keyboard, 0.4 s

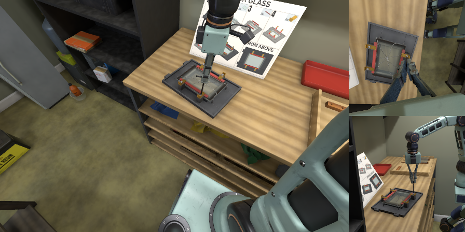R 113 364 396, 0 100 -1, -23 -1 -97, 4. Base. Head 30 58. Camera 1393, 0 85 53, 100 0 0

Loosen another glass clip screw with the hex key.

> f7 w1 x4
